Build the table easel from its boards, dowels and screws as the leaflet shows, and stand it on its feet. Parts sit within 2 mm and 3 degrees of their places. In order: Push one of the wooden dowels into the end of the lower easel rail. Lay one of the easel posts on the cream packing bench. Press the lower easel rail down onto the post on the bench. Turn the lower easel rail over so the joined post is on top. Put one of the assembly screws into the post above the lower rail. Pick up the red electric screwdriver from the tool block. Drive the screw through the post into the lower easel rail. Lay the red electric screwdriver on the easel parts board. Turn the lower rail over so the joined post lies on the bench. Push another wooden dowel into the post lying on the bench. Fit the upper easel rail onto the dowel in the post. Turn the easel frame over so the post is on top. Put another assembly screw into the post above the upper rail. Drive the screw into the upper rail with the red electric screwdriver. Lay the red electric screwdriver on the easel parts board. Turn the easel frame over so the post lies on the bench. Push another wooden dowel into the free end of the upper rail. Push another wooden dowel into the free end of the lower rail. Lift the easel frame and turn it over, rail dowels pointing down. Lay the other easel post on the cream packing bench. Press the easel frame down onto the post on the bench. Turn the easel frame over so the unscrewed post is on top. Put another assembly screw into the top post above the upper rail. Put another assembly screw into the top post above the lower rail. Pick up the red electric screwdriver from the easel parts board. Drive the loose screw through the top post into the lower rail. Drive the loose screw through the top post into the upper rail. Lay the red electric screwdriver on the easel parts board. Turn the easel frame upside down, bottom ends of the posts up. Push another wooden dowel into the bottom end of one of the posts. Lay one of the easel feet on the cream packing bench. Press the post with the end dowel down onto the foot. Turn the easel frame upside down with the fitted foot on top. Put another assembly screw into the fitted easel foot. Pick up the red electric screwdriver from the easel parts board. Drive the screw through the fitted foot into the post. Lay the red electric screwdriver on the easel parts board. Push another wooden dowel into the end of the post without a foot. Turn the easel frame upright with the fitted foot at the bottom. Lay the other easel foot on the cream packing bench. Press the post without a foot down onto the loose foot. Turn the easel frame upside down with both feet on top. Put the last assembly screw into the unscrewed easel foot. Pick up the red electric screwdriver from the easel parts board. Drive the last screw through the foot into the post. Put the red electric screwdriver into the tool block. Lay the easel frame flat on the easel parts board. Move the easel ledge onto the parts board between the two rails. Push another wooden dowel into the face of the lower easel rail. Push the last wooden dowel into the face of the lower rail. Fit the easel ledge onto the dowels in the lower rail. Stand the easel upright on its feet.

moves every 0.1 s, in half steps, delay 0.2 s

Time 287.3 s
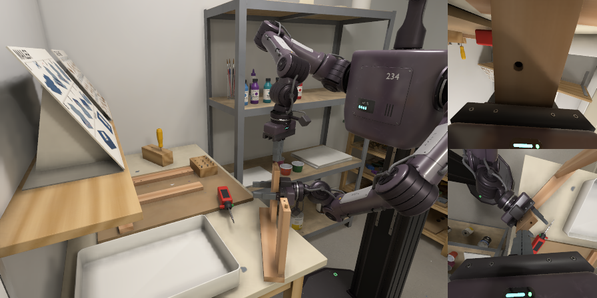C521 R547585441498600502426500433000e548487508 L528612440400499509491501400059e605573372

R483482523497514504540 L512460496492500502500e513500473
R465492541496524505540 L531456486477500503500e521502462
R450504556494534505540 L548456475463500506500e532504449
R437516565493540508540 L564460462452502507500e548506441
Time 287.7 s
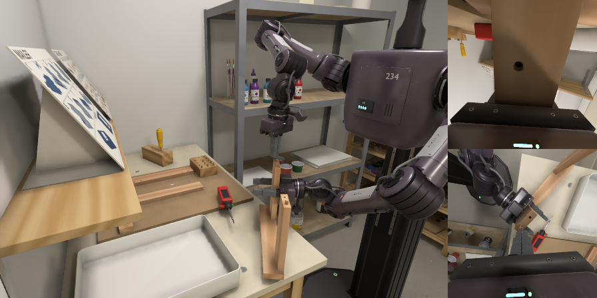C521 R543582444496600500421497439014e550487516 L529606439401498510490498401059e608574366

R431524570494542510534 L574466456446502508500e563510435
R432526572493544508500 L577474453442500510500e574512439
R432524572493544508500 L577482453442500510500e581510444
R430524573491544509500 L572492456441502508500e588506447
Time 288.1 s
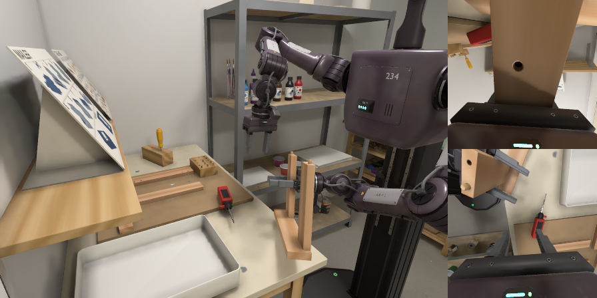C521 R528586459491600497407490466070e553494531 L544598430401499511490460409059e621576353

R430524573490544507500e518548552 L567502456441502508500e589502451
R431524575490544507500 L563506456441500508500e590496457
R430526573490544507500e519548540 L558508456441500508500e589488462
R430526573488544507500e517550536 L553510459441502508500e586482466
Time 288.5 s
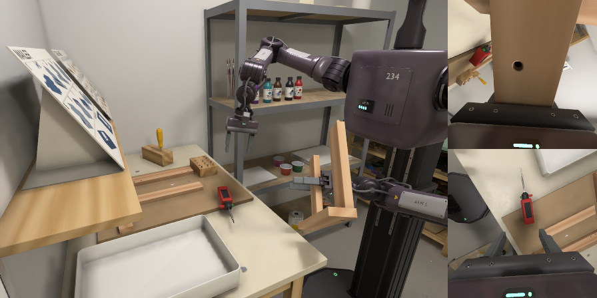C521 R512592475484599494401484500070e557503543 L559597421401499513493424435059e641577343

R430524573486544507500e518546529 L544512459441502508500e582478471
R430522573486542507500e514534522 L538512460440500507500e561474475
R430524573487542505500 L533512460440500507500e536470474
R430524573485542506500 L525508462441502508500
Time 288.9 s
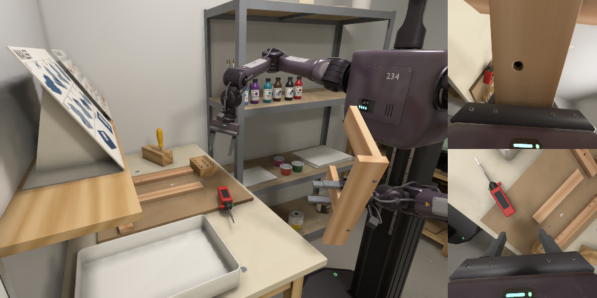C521 R496597491477597490408482535070e561513551 L569600412401499514498403476059e659572337

R429524571485542506500 L518504461441502508500
R430522573482542505500 L512500462441500508500
R431522570482542505500 L506498465443500507500
R432522572482542505500 L500496466443500507500
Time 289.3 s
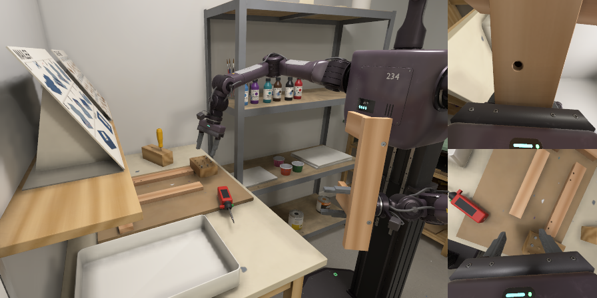C521 R479603507471595488425485564070e561517551 L574602403401500515504402522059e663565332

R432522569482542505500 L495494464443500507500
R438520562484538504500e472512472 L489494465445500506500
R447516550486530503500e470512468 L483496468445500506500
R464508535490520503500e478512475 L479496468446500508500
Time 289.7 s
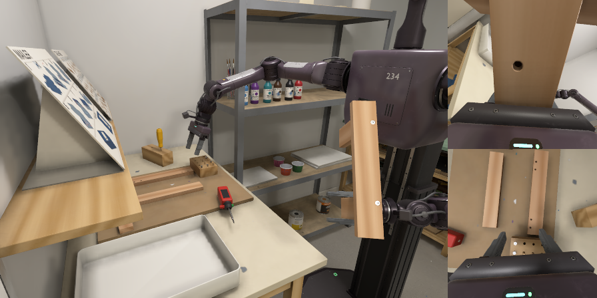C521 R463609524465592485449494586070e557520547 L574601396401501515509423563059e664559328

R481504519495512503500 L477494469446502508500
R493500508497506504500 L473494469447502507500e487478489
L471494470449500506500e482482491
L470494473455500505500
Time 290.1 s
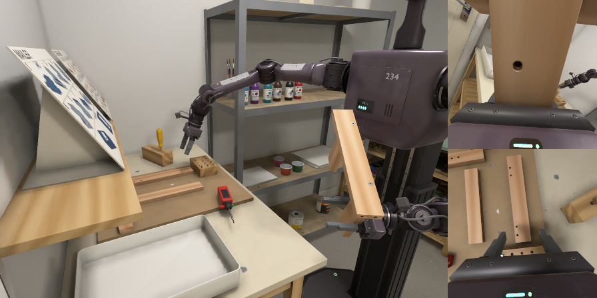C521 R456612531461591484462500592070e555522544 L568601389401502515513460591059e663555326

R504496498500500500500 L475496477463500506500
L483496484475500504500
L493496490487500500500
L499496494
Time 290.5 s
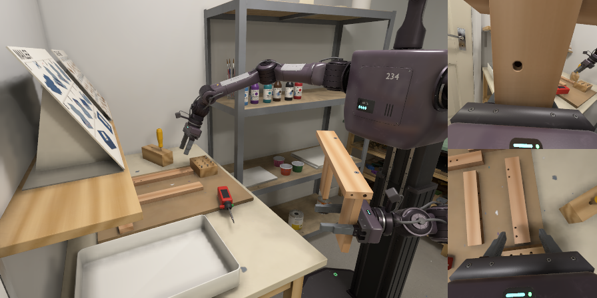C521 R456612531461591484462500593070e555522544 L561600383401502514514496599059e661553325

hold
hold
hold
hold
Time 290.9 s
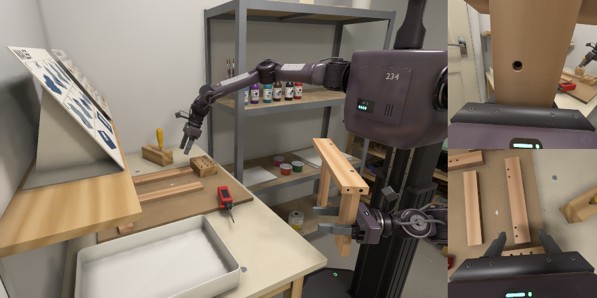C521 R456612531461591484462500593070e555522544 L560600382401502514514500599059e661552324

hold
L504498498
hold
hold
L504498500
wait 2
B503499502
B511495507
B522490513
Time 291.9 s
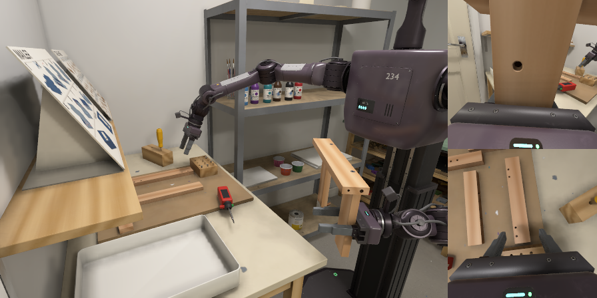C521 R456612531461591484462500592070e554522544 L561600382401502514514500599059e661552324

B527487516
R493506499 B524489514
B513494508
hold
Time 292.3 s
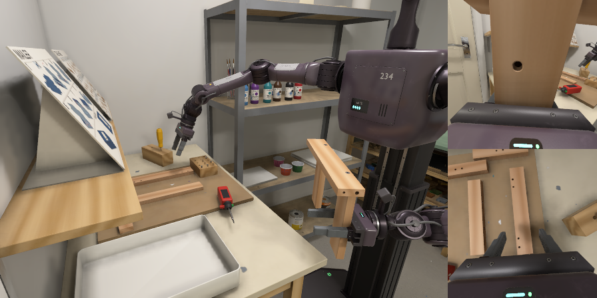C521 R442612523462591483458500591070e539522540 L553601379401502510510500599059e655552325

hold
hold
hold
hold
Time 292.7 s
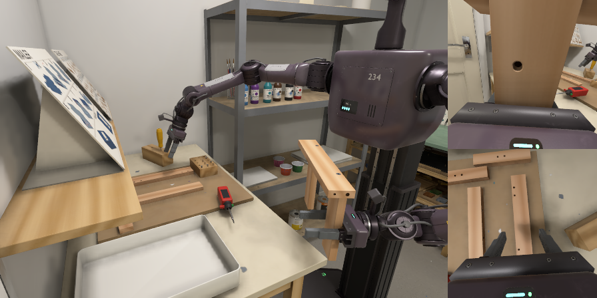C521 R441610522461590482458500591070e539522541 L553600379400502509509500600059e655552325

hold
hold
hold
hold
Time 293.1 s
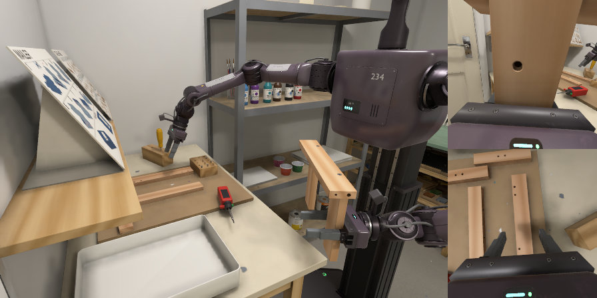C521 R439612521462591482458500591070e538522540 L551601378400502509509500600059e655552325

hold
L499498498
hold
hold
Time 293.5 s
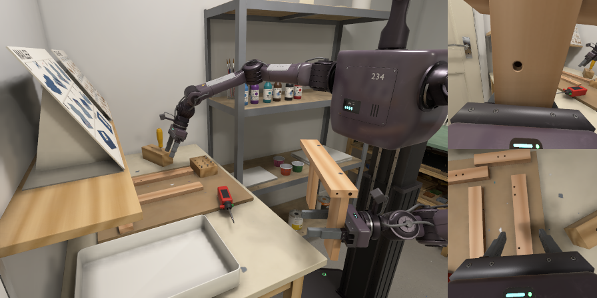C521 R440611522461591482458500591070e538522540 L552600378400502509509500600059e655552325

hold
hold
hold
hold
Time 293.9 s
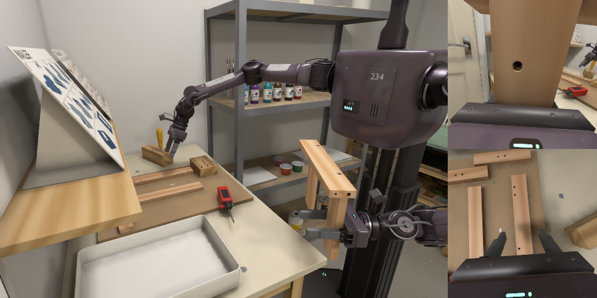C521 R440612522462591482458500591070e538522540 L552600378400502509509500600059e655552325

R502506499
R504518500
R506534499
R504550500
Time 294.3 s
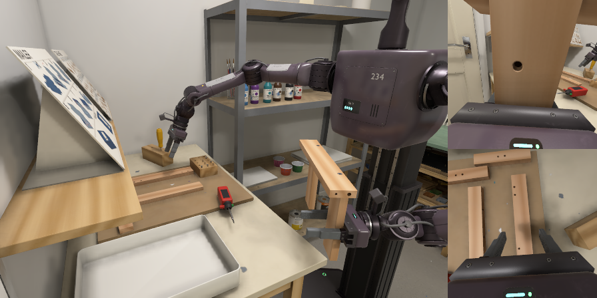C521 R440613522462591482458500591070e538523539 L552600378400502509509500600059e655552325

R504560500
R504564498
R498556496
R495544494
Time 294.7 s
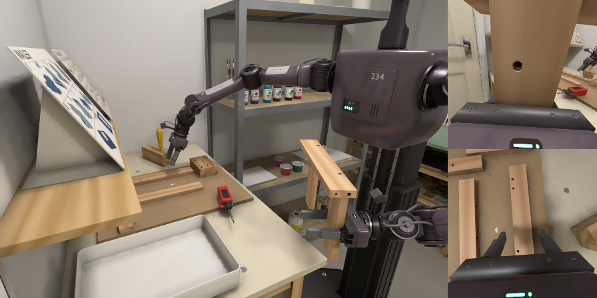C521 R440625522462591482458500591070e536529536 L552600378400502509509500600059e655552325

R493532495
R493526495
R495516494
R498510496
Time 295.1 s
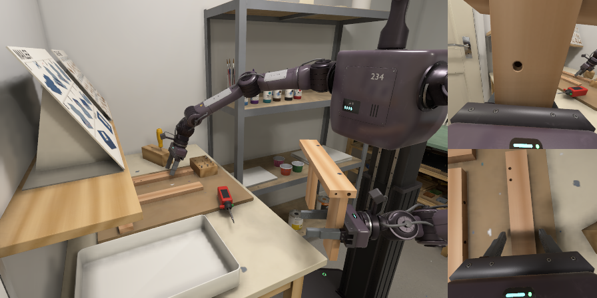C521 R438635521462591482458500591070e533536529 L552600378400502509509500600059e655552325

hold
hold
hold
R503496501500500500460
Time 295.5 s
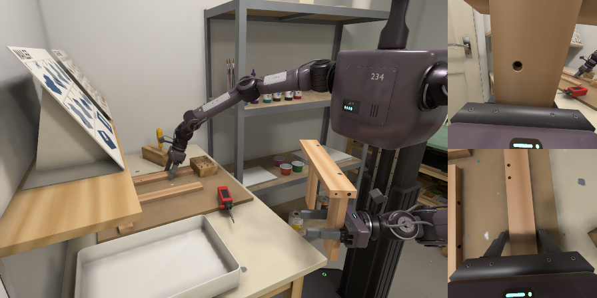C521 R437638520462591482458500591070e532538527 L552600378400502509509500600059e655552325

R502496499500500500460
R504498498500500500460
hold
hold
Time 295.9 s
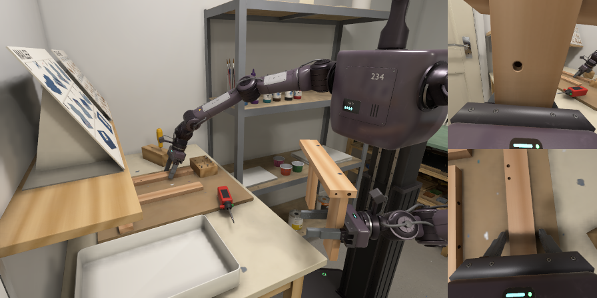C521 R437637520462591482458500591070e532538527 L552600378400502509509500600059e655552325

R504496500500500500460
R504496500500500500490
R504496500501500502490
R504496500501500502490
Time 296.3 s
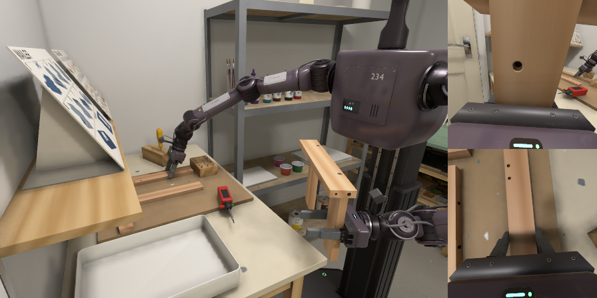C521 R437638520462591482458500591053e532538527 L552600378400502509509500600059e655552325

hold
hold
hold
hold
hold
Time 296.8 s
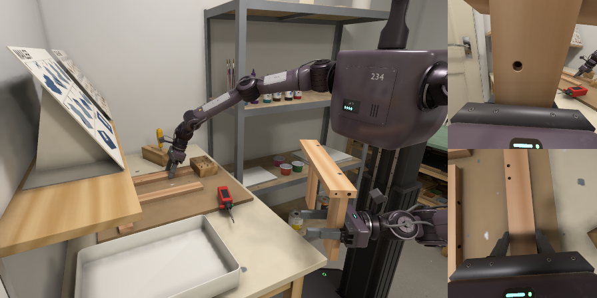C521 R437638520462591482458500591053e532538527 L552600378400502509509500600059e655552325

R502488499
R502478499
R504462498500498500500
R506444499
R504424498498496501500e504454520
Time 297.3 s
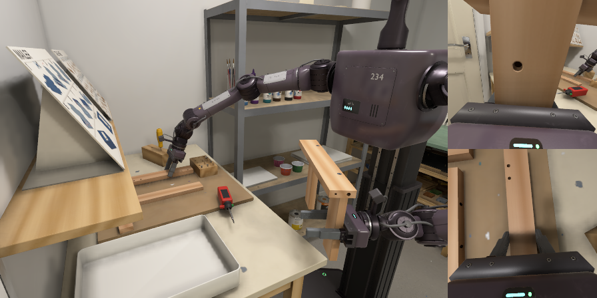C521 R437634520462591482457500590053e533535529 L552600378400502509509500600059e655552325

R504410500500494500500
R504400498500492500500
R504396498502490499500
R504392498502488499500
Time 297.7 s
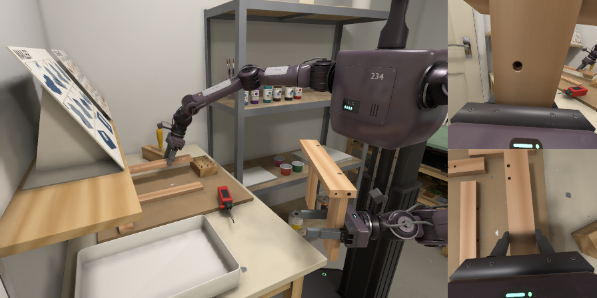C521 R437616520463591481453500588053e535524535 L552600378400502509509500600059e655552325

R504390498502488499500
R504392495500488500500
R505394493500488500500
R513404486502488499500
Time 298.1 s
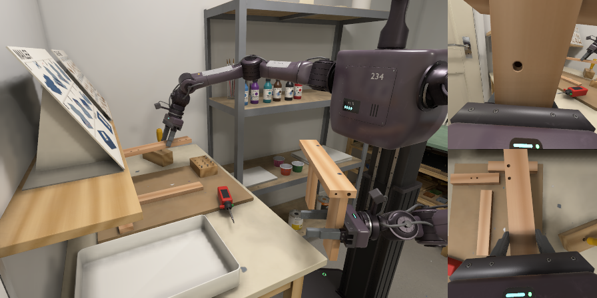C521 R437593520466592479445499584053e536515537 L552600378400502509509500600059e655552325

R522416477502488499500
R535434464502486499500
R545450452500486500500
R556468439500488500500
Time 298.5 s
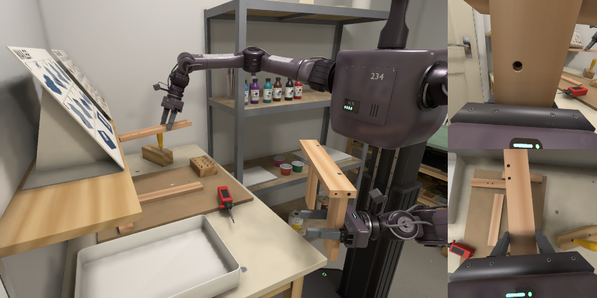C521 R442575515469592477438499578053e539508538 L552600378400502509509500600059e655552325

R567482429499488498500
R573492423499486498500
R574494421500486500500e520500521
R574496418500488500500
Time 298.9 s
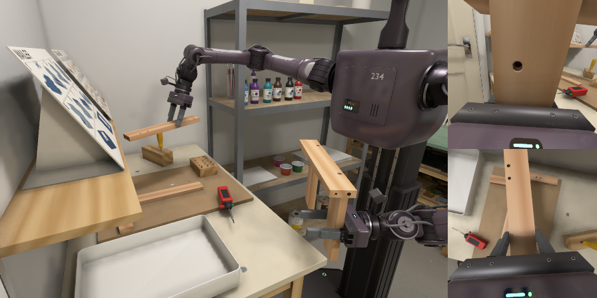C521 R455571501472593474430499572053e544508545 L552600378400502509509500600059e655552325

R576496417499488498500
R575498420499486498500
R574498421497486499500
R575496420497488499500
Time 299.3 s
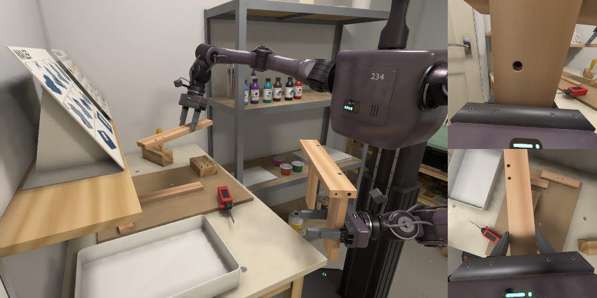C521 R471571483475593472424499565053e547509548 L552600378400502509509500600059e655552325

R575496420500488500500e492488489
R575498420500486500500e487486484
R574496421497486499500e484486479
R574496421499486498500e480484474
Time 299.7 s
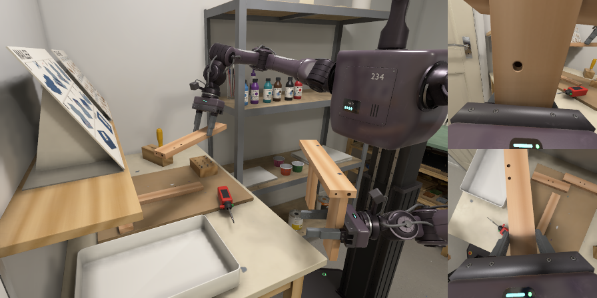C521 R488571466478593470418499557053e546508547 L552600378400502509509500600059e655552325

R574496421498488501500e479480468
R574498421498488501500
R575496422497486499500
R575498422497486499500
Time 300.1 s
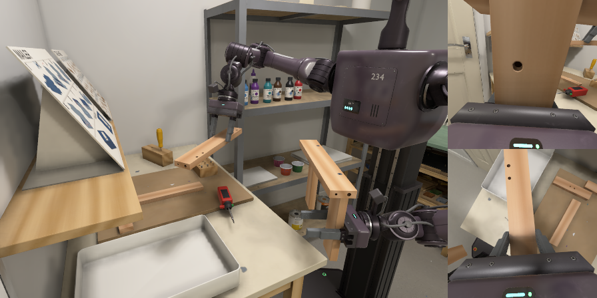C521 R504571449481593468413499549053e542504541 L552600378400502509509500600059e655553325

R571502424498488501500
R564510433498488501500e474482446
R558524443497486499500e477488451
R545540456497486499500
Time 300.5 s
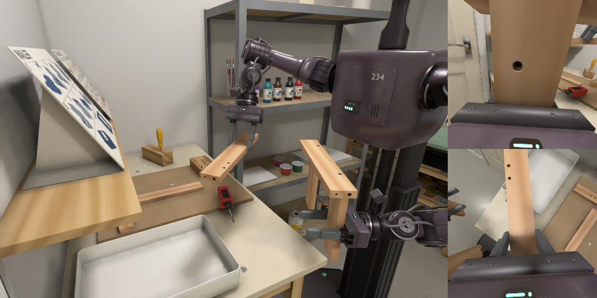C521 R519573432485593466409500541053e536500529 L552600378400502509509500600059e655553325

R532558470498488501500
R518576484498488501500
R511588492496488500500
R506596499496488502500e485544490
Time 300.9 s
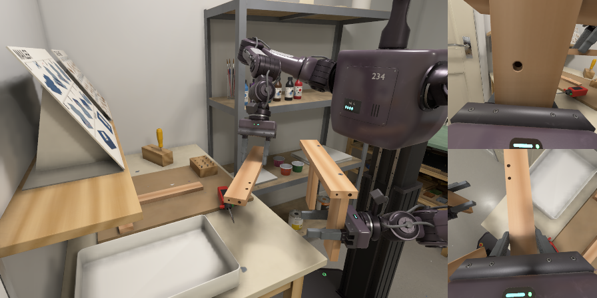C521 R526586424488593464405500531053e531503521 L552600378400502509509500600059e655552325

R502602504496488502500e488542490
R502602504496488502500
R502602504498488501500
R502604504498488501500
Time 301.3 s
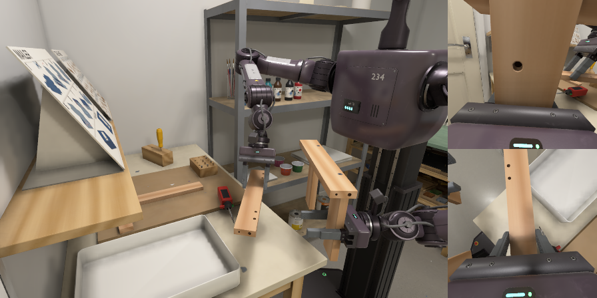C521 R527608423491592461402500522053e528513519 L552600378400502509509500600059e655552325

R500602504496488502500e491550478 Le500498500
R500590504496488502500
R500576504498490501500
R502554504498494501500e502546495
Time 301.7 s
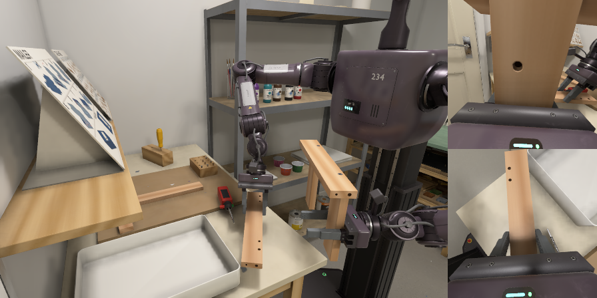C521 R527630423495591459401500513053e526524514 L552600378400502509509500600059e655552325

R499530503499496503500e505538504
R500512504e502516499
R502500504498500501500
R501498502
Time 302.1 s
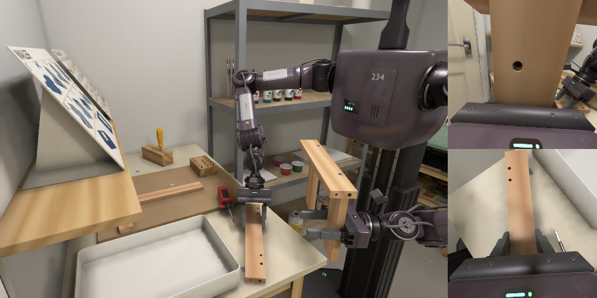C521 R527639424496591459400500509053e526531514 L552600378400502509509500600059e655552325

hold
B499500500
B491503501
B479508502
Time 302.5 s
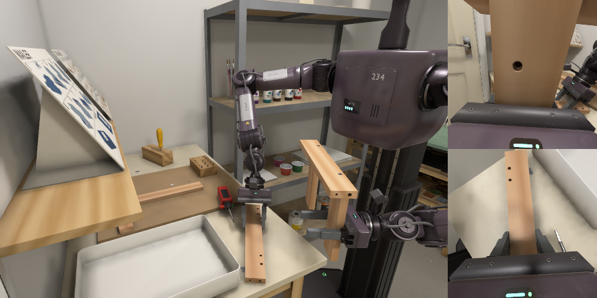C521 R527639424496591458400500509053e527531514 L552600378400502509509500600059e655552325

B471512503
B474510503
B486505502
hold
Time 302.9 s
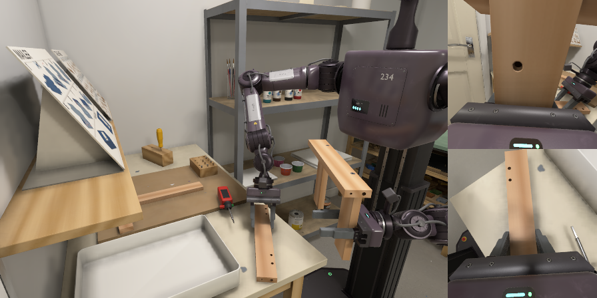C521 R540639424496591458400499509053e537531514 L565600379400502509509500600059e667552326

hold
hold
R505496504
hold
